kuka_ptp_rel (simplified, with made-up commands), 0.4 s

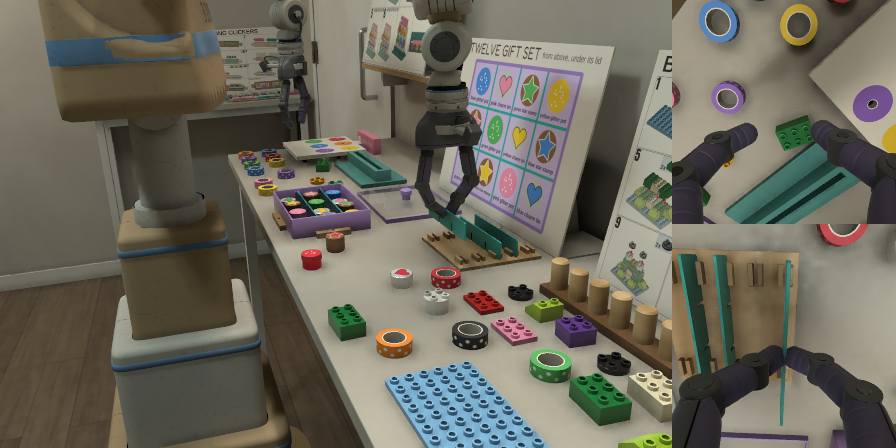R joints 100 33 -125 94 -59 5 -29, 408 -292 74, 1 0 -100, -100 1 -1, 0, tips 0 -7 145, 0 7 146. L joints 105 53 -118 125 -72 -2 29, 308 327 121, 0 0 -100, 66 75 0, 38, tips 0 27 146, 0 -27 147. Torso joints 589. Base. Camera 34 -1100 363, 23 92 -33, 96 -26 -5

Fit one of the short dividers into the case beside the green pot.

R: PTP_REL {A1 -0.07, A2 -4.33, A3 6.54, A4 10.55, A5 -5.22, A6 -3.52, A7 35.80}
L: PTP_REL {A1 -0.29, A2 -0.07, A3 -0.09, A4 -0.21, A5 0.19, A6 -0.23, A7 -0.15}
L: GRIP(38.1)
SET_torso({t1 1.6})
